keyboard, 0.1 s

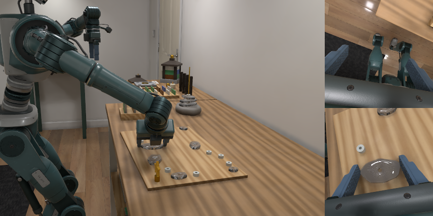R -27 361 935, -10 71 69, 99 0 14, 74. L -336 137 1519, 0 100 0, 40 0 -92, 110. Base. Camera 387, 0 25 97, 100 -2 0

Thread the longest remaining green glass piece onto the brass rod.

R> d2 r12 w5 e1 x13
